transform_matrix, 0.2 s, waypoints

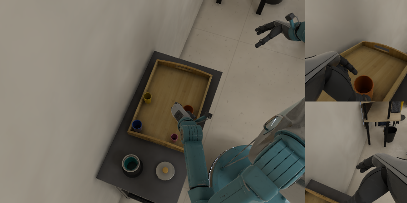R 411 -169 278, 43 66 -62, 52 -74 -42, 96, tips 15 -12 123, 21 106 124, 4 106 125. L 410 183 76, 8 -51 -86, -99 -17 1, 38, tips 15 -10 124, 15 -83 125, 6 -44 74. Base. Camera 91 559 1284, 34 -22 -92, -62 -78 -4
right matrix: 0.738 0.521 0.429 0.411 0.142 -0.741 0.656 -0.169 0.660 -0.424 -0.621 0.278; gripper: 0.096; thumb: 0.015 -0.012 0.123; index: 0.021 0.106 0.124; middle: 0.004 0.106 0.125
left matrix: 0.146 -0.986 0.082 0.410 -0.842 -0.167 -0.512 0.183 0.519 0.006 -0.855 0.076; gripper: 0.038; thumb: 0.015 -0.010 0.124; index: 0.015 -0.083 0.125; middle: 0.006 -0.044 0.074
base: 0.000 0.000 0.000

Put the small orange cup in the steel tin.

right matrix: 0.738 0.521 0.429 0.411 0.141 -0.741 0.657 -0.169 0.660 -0.424 -0.620 0.278
left matrix: 0.146 -0.986 0.083 0.412 -0.843 -0.168 -0.511 0.175 0.518 0.005 -0.855 0.067; gripper: 0.031; thumb: 0.015 -0.015 0.124; index: 0.015 -0.078 0.125
